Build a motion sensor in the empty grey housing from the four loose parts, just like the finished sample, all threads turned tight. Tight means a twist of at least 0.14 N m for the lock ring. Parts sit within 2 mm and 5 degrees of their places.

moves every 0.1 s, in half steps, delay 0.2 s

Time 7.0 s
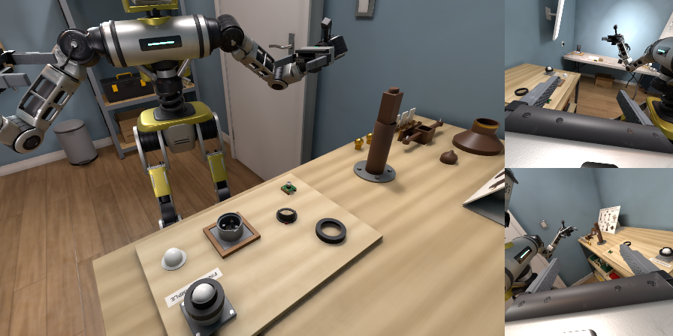C533 R401524379598507519518511402110e333574415 L526544445425507434434508575110e525573529

hold
B505500503
B516500510
B531501520
B545501529
R504502496 L502502498 B553501534
B556502535
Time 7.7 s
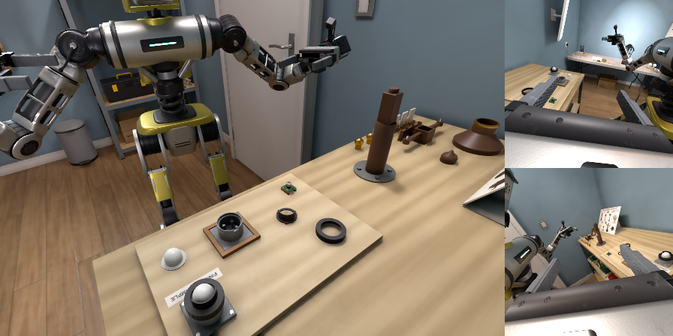C533 R411524367597507524523511403110e342574399 L533544440429507430430508571110e527573523

B553502534
B546501530
B534501522
B519501513
R496498504
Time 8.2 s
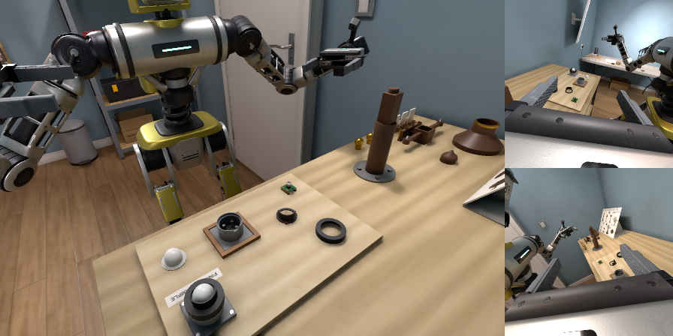C533 R436525341593507535534512407110e363574366 L548544428438507422422508563110e532574511

L498498502
hold
hold
hold
hold
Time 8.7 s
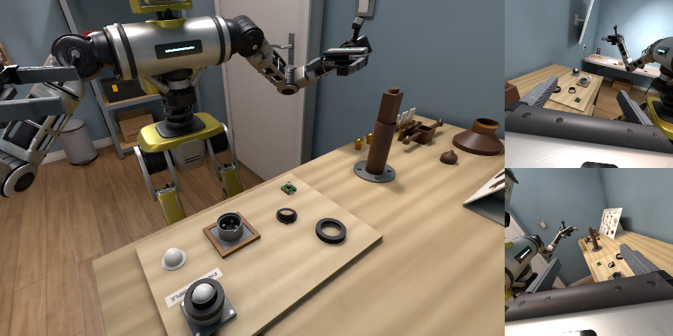C533 R438524341593507536535511407110e365574364 L549544428438507422422508562110e533573511

L496512494506500502500
L493526486514502503500
L487544475522502507500
L482560467531502508500
L478568465537502508500
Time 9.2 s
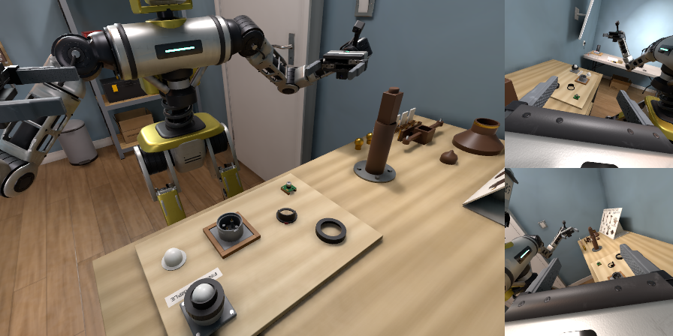C533 R438524341593507536535511407110e365574364 L548549425437513423422500563110e533572511

L476568465538500506500
L474568465538500506500
L472568466538500504500
L472564466538498502500
L472560468538496500496e542454494
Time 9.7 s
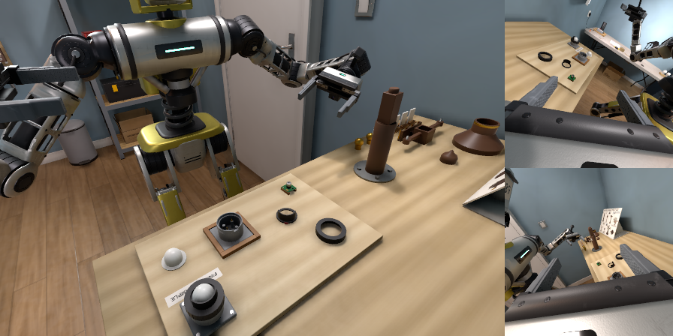C533 R438524341593507536535511407110e365574364 L541568415435535432424473559110e539565512

L472558468538494498500e545450487
L472556468538494496494
L474550467536492494494
L474544469536490492500
L476538469535488488494e537484452
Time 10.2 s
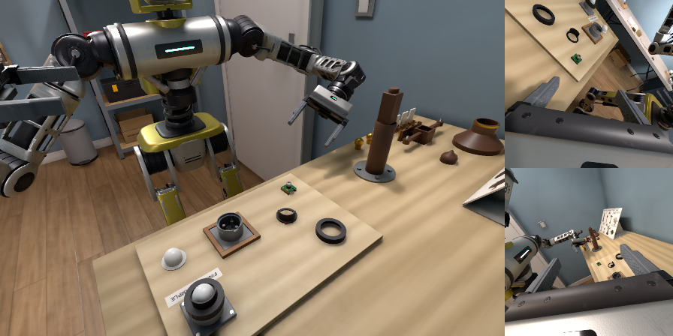C533 R438524341593507536535511407110e365574364 L533584406439558446421456542100e552552507

L480532469533486486500
L480526467529484484494
L482520465527482480500
L484510463525478479494
L486502463521476477500
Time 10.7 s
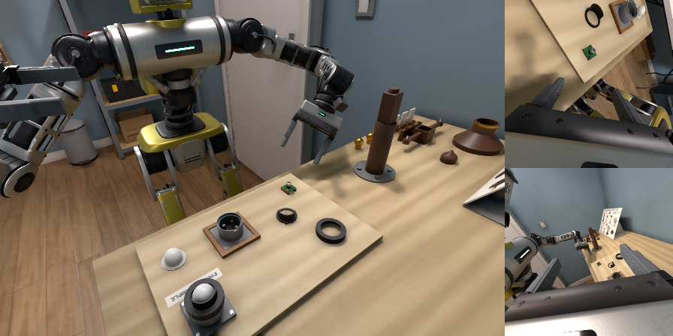C533 R438524341593507536535511407110e365574364 L527592398455580460411458518088e558556491

L488498463515476475494
L490494461511474473500
L490490461507472474494
L488488461501472474500
L488494461497472474494
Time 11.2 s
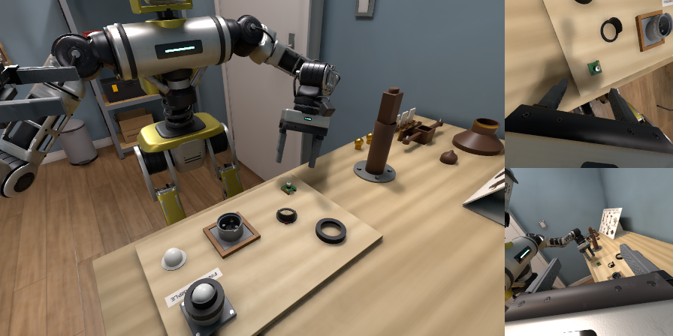C533 R438524341593507536535511407110e365574364 L524592387484592464402480491070e558565470

L488500463493472476500
L490506468489474481494
L495512476487478483500
L497514486489486489494
L498512494494492494500
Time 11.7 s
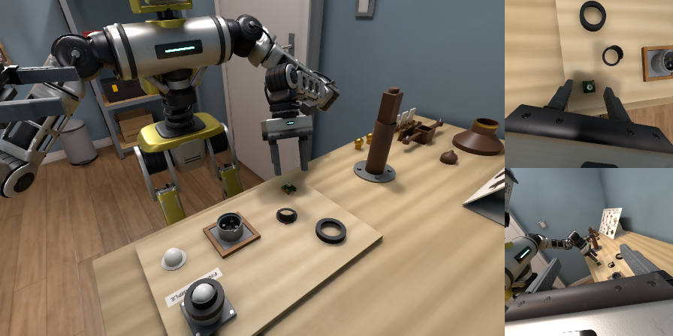C533 R438524341593507536535511407110e365574364 L521592378513589457406498467058e553571455

L500508500498496498494
hold
hold
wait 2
L498510500500500498494
L496520502
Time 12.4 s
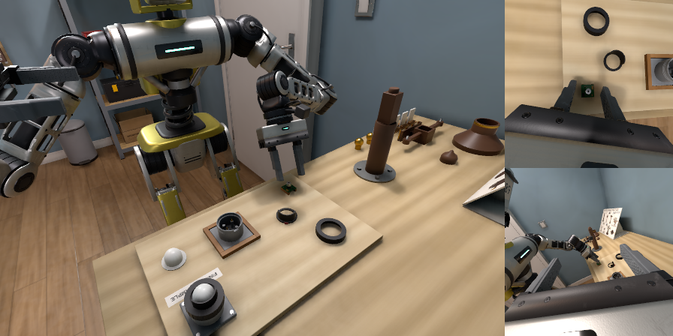C533 R438524341593507536535511407110e365574364 L521594378517588455407500464046e552572455

L496522502500500500494
L500520500
L500518500500500500494
L500512500
L500504500500500500496
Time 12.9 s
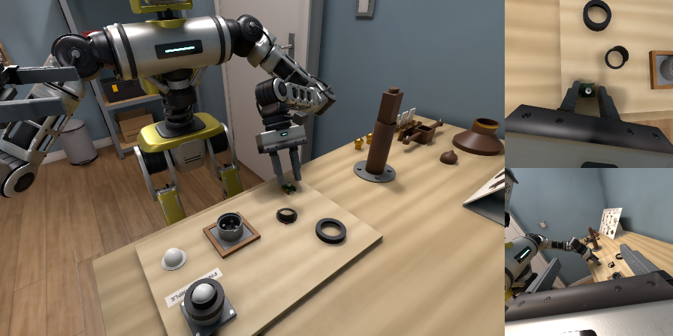C533 R438524341593507536535511407110e365574364 L520599378518588455407500464028e551574457

hold
L500500500500500500494
hold
L500500500500500500494
hold
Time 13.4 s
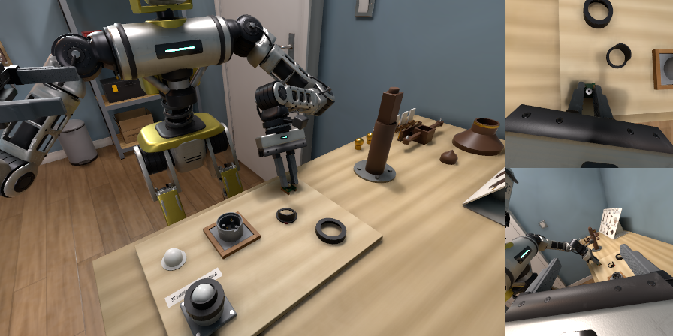C533 R438524341593507536535511407110e365574364 L520600378518587455407500464018e551574458

L500500500500500500496
hold
L500500500500500500496
hold
hold
L498486498500502500500
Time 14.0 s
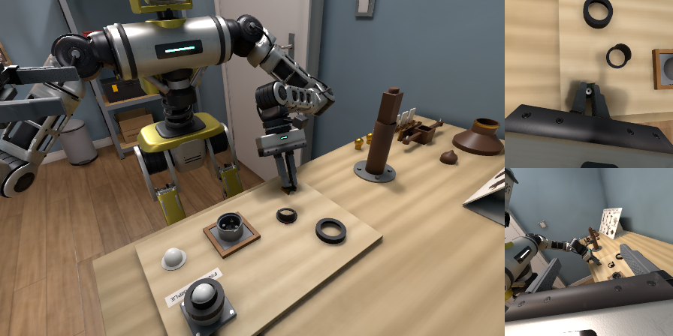C533 R438524341593507536535511407110e365574364 L520600378518588455407500464011e551574458

L496470496500508500500
L487464489500518500500
L481468479500528500500
L476476473500534500500
L474484473500536502500
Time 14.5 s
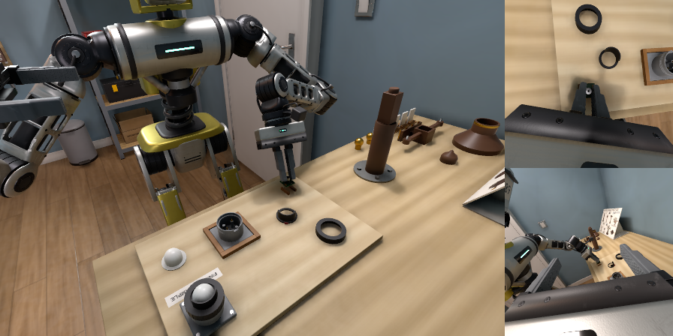C533 R438524341593507536535511407110e365574364 L518593375512588453403501476011e552572454

L472488474500538502500
L472490472500538500500
L470492472498536500500
L470494472498536500500
L472494474500536500500
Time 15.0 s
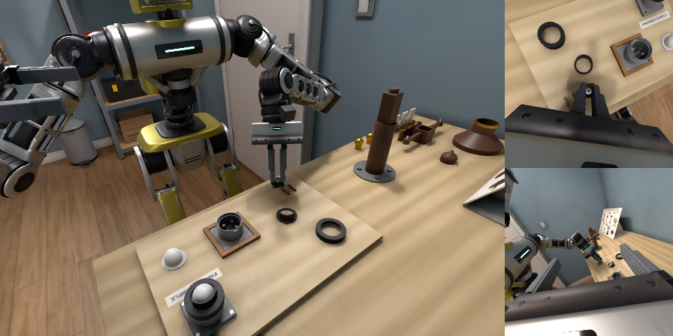C533 R438524341593507536535511407110e365574364 L510590368495588452401500511011e553569448

L472496474500536500500
L472496474500536500500
L472496474500536500500
L472496474500536500500
L472498474500536500500
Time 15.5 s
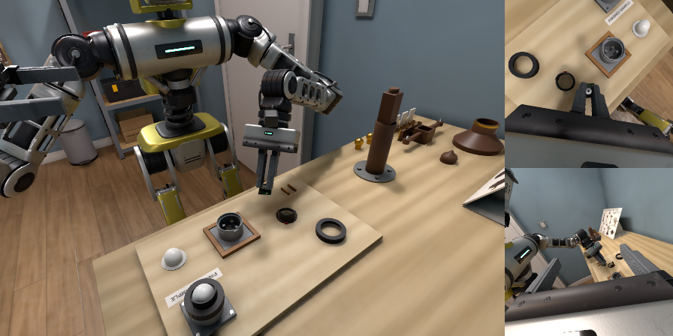C533 R438524341593507536535511407110e365574364 L503588360479588457410500544011e551566440

L472498474500536500500
L472496474498536500500
L473496475498536502500
L473498475500536500500
L473498475500536500500
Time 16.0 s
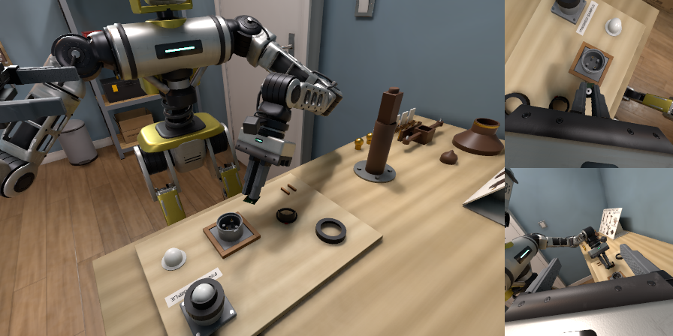C533 R438524341593507536535511407110e365574364 L495588353465587466430500572011e548564431

L475498475500536500500
L475498475500534500500
L475500475500530500500
L475504475498522500500
L479510477500514500500
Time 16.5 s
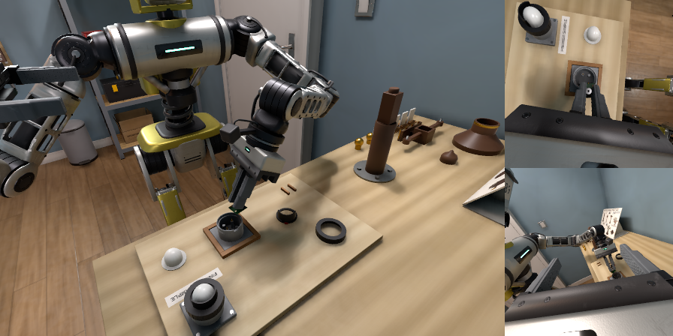C533 R438524341593507536535511407110e365574364 L488587346456587479457500590011e542560420

L487514485
L496514494500502500500
L500510500
hold
hold
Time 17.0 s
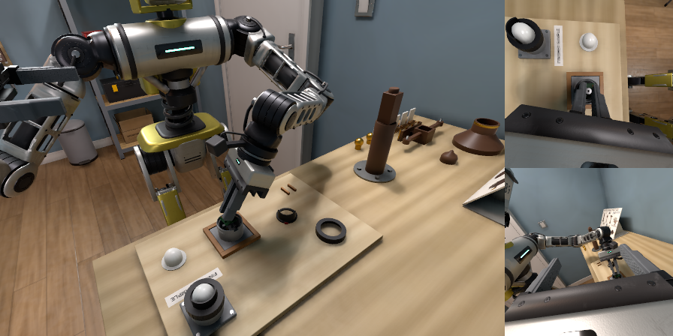C533 R438524341593507536535511407110e365574364 L485590343455587482463500593011e538560417

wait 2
L502504500
L502506498
L500508498
L500510500
L500510500
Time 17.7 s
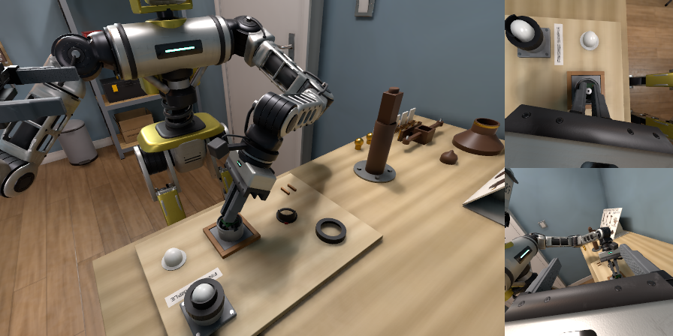C533 R438524341593507536535511407110e365574364 L485592343455587482463500593011e538560417

L500510500
L500510500
L500510500
L500508500
L500506500
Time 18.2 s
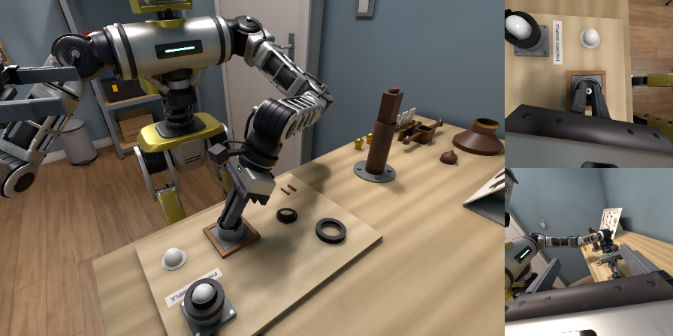C533 R438524341593507536535511407110e365574364 L485594343455587482463500593011e538561417

L500504500
hold
hold
L500502500500500500510
L500502500500500500507
hold
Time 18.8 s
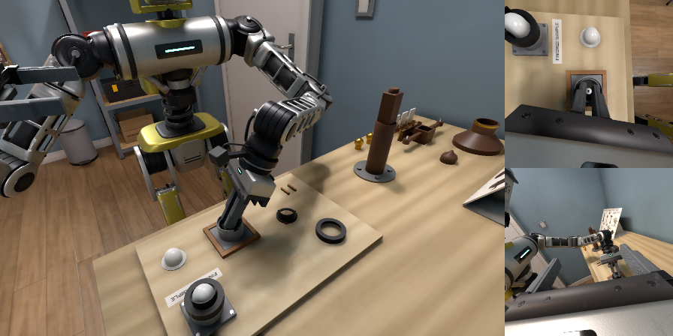C533 R438524341593507536535511407110e365574364 L485595343455587482463500593021e538562417

hold
L500492500
L500478500
L500456498500492500520
L496434496500482500500e504482492
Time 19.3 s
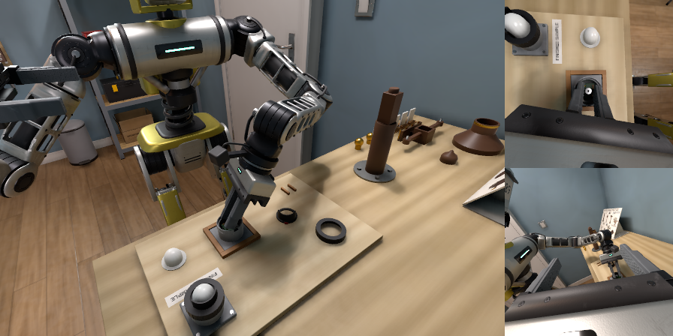C533 R438524341593507536535511407110e365574364 L485593343455587482463500593018e538561417

L490422493498474502538
L479424485498468502500
L467434478500464502500
L450450471498464502500
L438472467498466502500
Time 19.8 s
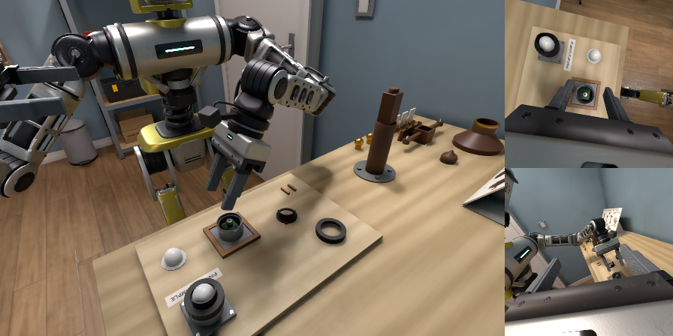C533 R438524341593507536535511407110e365574364 L480574340460587470441500581056e537554413

L434490464498466502500
L436512466498464502500
L442532467496464502500
L455550475496464502500
L471564482496464502500e462538500
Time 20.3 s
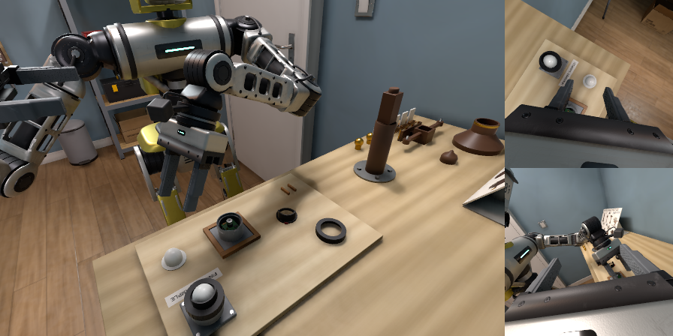C533 R438524341593507536535511407110e365574364 L464574330471585457418500557056e525553404

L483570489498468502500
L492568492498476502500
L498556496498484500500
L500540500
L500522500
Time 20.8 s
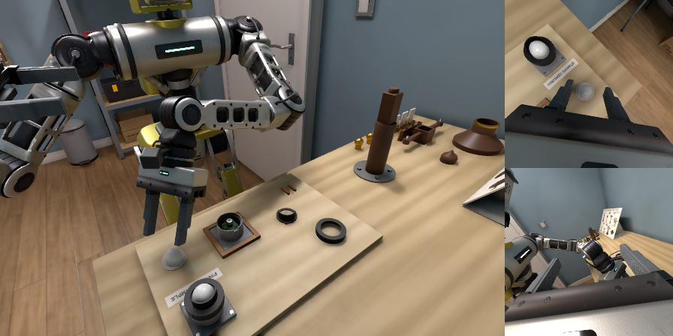C533 R438524341593507536535511407110e365574364 L459591327482584449406500534056e518562406

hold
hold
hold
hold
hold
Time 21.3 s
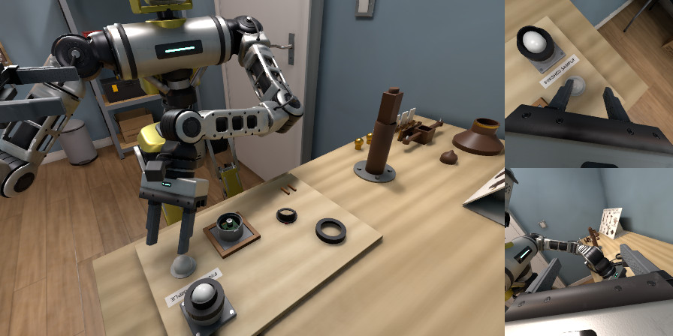C533 R438524341593507536535511407110e365574364 L459594327482584449406500533056e517563406

hold
L494494502
L486488507500502500500
L467490514500508500500
L449496521500512500500
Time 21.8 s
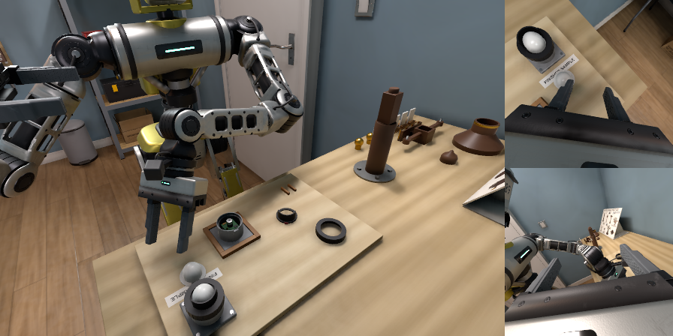C533 R438524341593507536535511407110e365574364 L458593328482584449406500534056e517563406

L445500523500512500500
L453502519500510500500
L473508512
L490512505
hold
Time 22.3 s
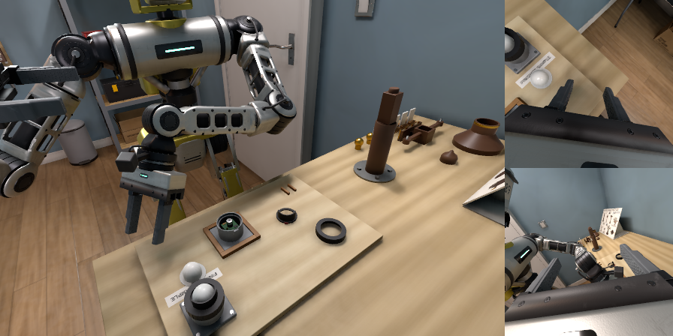C533 R438524341593507536535511407110e365574364 L446593333477584451409500542056e512563405

hold
L500500500
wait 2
L508494496
L519488489500498500500
L543492476500492500500
L562498464500486500500
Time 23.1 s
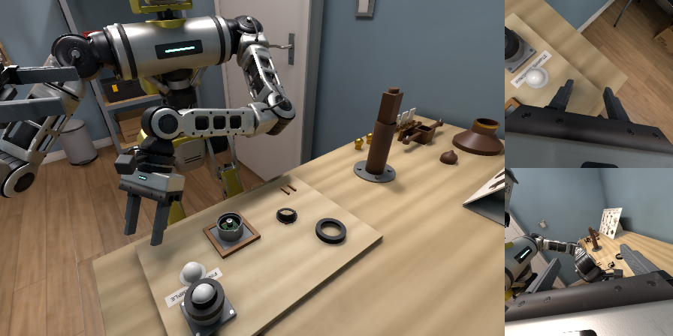C533 R438524341593507536535511407110e365574364 L447593332477584451409500542056e513563405

L574498458498482500500
L576498458498482500500
L568498464498484500500
L554502471500488500500
L531506482500494500500
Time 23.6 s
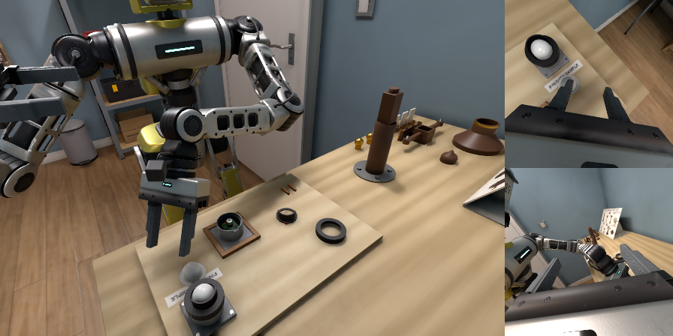C533 R438524341593507536535511407110e365574364 L465592322484584447404500529056e519561405

L514512491
hold
hold
hold
hold
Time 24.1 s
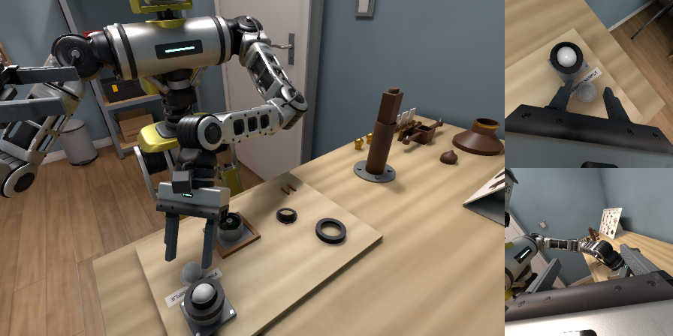C533 R438524341593507536535511407110e365574364 L471594319486584447403500525056e520560406

hold
L498514500500500500494
L496526500
L498530500500500500495
L498528500
L500522502
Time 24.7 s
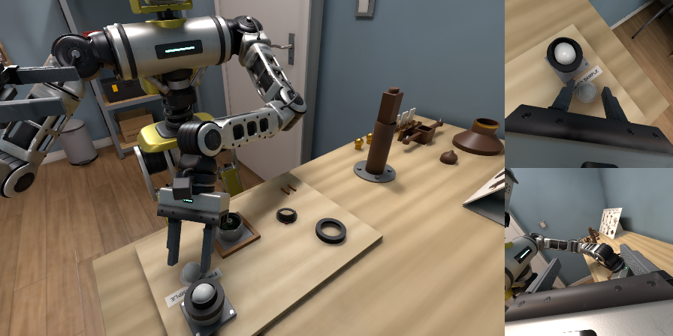C533 R438524341593507536535511407110e365574364 L470598319486584447403500525045e519562406

L500514500
hold
hold
L500500500500500500494
hold
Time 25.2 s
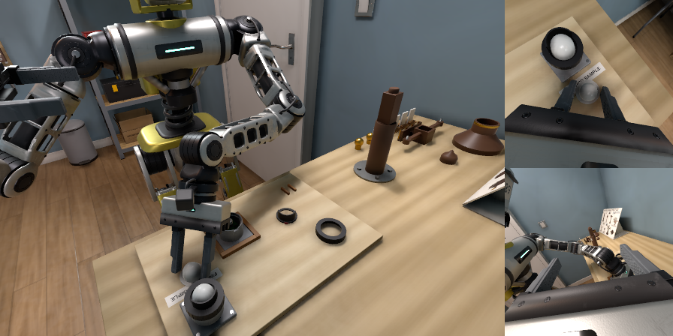C533 R438524341593507536535511407110e365574364 L470602319486584447403500525045e519563407

L500500500500500500494
hold
L500500502500500500494
hold
L500500500
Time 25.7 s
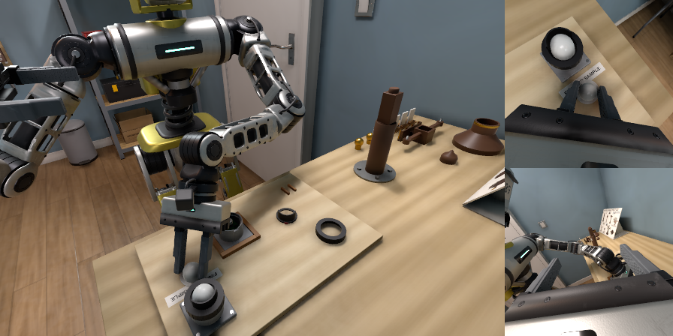C533 R438524341593507536535511407110e365574364 L470601319486584447403500525033e519564407

L500500500500500500494
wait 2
L500486500500498500504
L502470502e500496498
L511450515504498500500
L522442533508494498500
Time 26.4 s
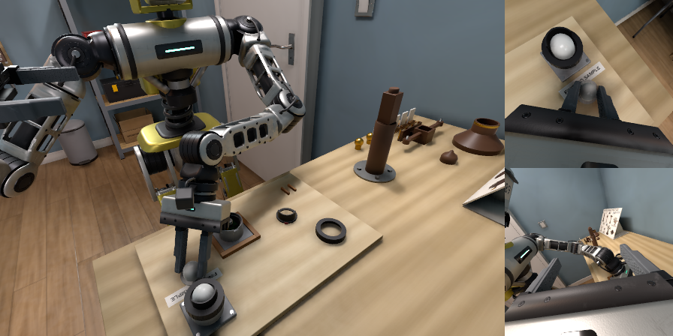C533 R438524341593507536535511407110e365574364 L470599319487584447403500524031e519563407

L539450552510492497500
L548468569510492497500
L552482573510494499500
L546492566508494500500
L535502550506496500500
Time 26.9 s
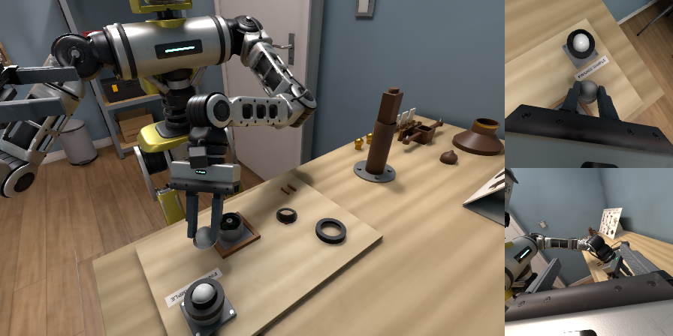C533 R438524341593507536535511407110e365574364 L479588332491587451402500519031e530561412

L522512533504498498500
L511516515
L502516506
L500512500
hold
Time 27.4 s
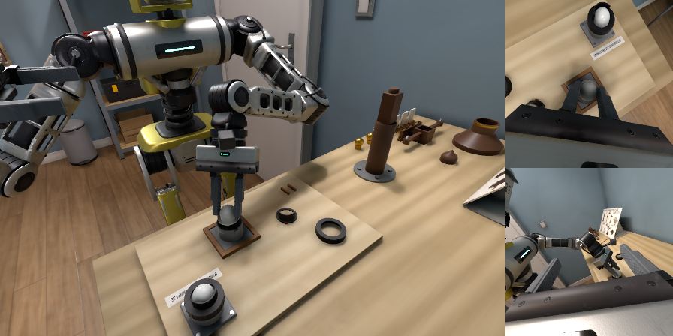C533 R438524341593507536535511407110e365574364 L486589341493589454401500516031e536564417

L500500500
hold
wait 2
L500504500
L500508500
L500510500
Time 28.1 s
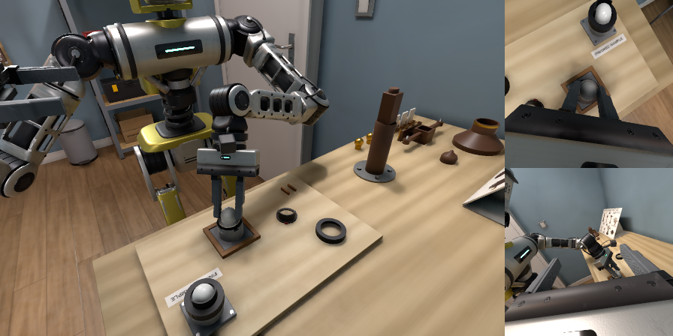C533 R438524341593507536535511407110e365574364 L486590341493589454401500516031e536564418

L500508500
L500504500498500500500
L500504500496500502500
L500504500492500502500
L500504500488500503500
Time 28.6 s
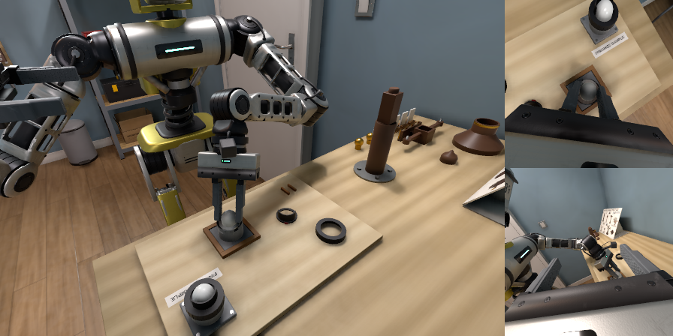C533 R438524341593507536535511407110e365574364 L486592341493588454401500516031e536565419

L498504502488500501500
L500504502490500501500
hold
L500502500
hold
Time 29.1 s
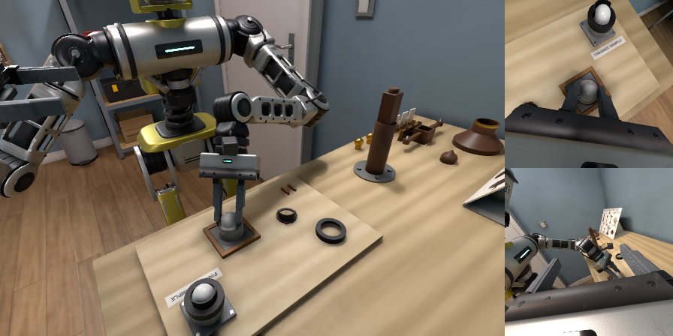C533 R438524341593507536535511407110e365574364 L486593342491584446401500516031e538568422

hold
hold
hold
L500502500500500500510
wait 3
L500494500
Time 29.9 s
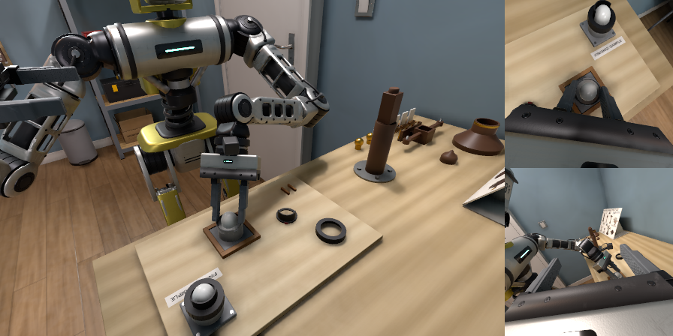C533 R438524341593507536535511407110e365574364 L486593342491583446401500516041e538568422

L500480500
L512466503500498500504
L533458512502498500500
L557466523502498500515
L578486532504496500500
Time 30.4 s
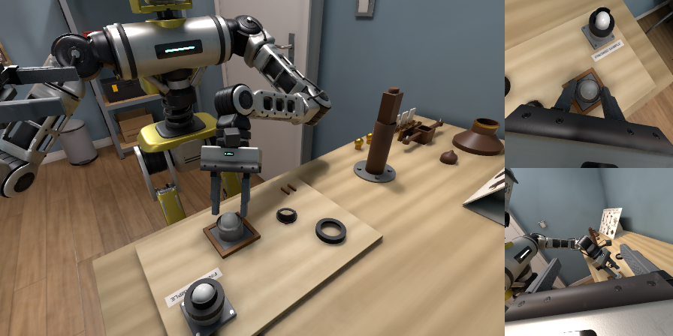C533 R438524341593507536535511407110e365574364 L489587343492584446401500515045e540565422

L588504537504496500500
L590514537504496500500
L576524532504496500500
L555538521
L533542512502498500500
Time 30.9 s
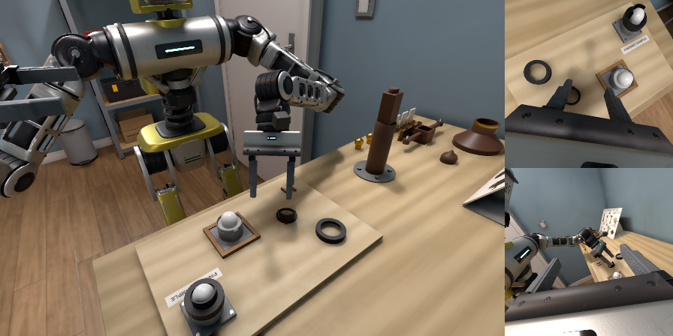C533 R438524341593507536535511407110e365574364 L511588352494586449401500512060e552563438

L514532505
L502518502
hold
hold
hold
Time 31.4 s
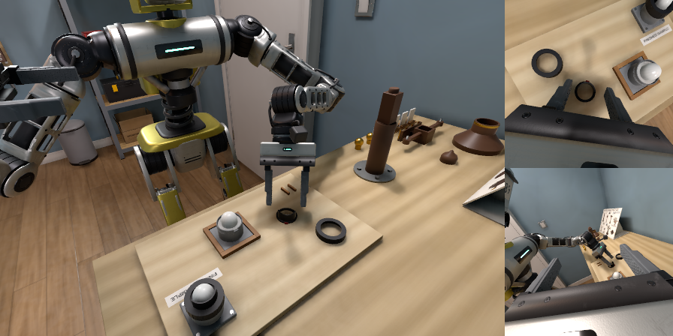C533 R438524341593507536535511407110e365574364 L515595354494586449401500511060e553565443

L500500500
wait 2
L502512498500502500494
L504522498500504500500
L504524500500502500496
L500522500
L498518500
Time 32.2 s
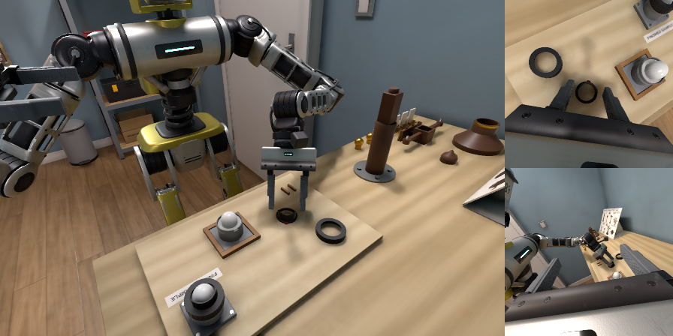C533 R438524341593507536535511407110e365574364 L516598354493586449401500513050e553566444

L500512500
hold
hold
L500500500500500500494
hold
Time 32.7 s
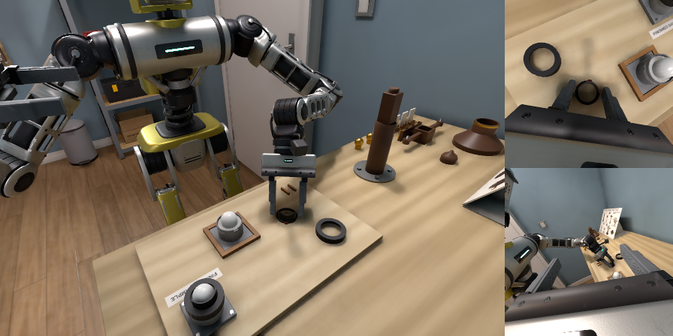C533 R438524341593507536535511407110e365574364 L516601354493586449401500512050e553567444

hold
L500500500500500500494
hold
L500500500500500500494
hold
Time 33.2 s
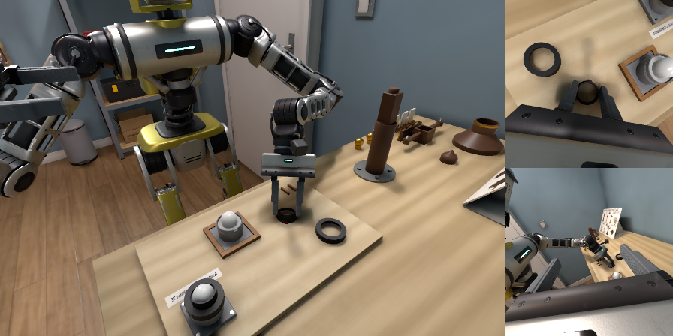C533 R438524341593507536535511407110e365574364 L516601354493586449401500512038e553567444

L500500500500500500494
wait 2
L500484498
L498466498500494500500
L494452496500482500500
L486446495500472500500
L473450487502466498500
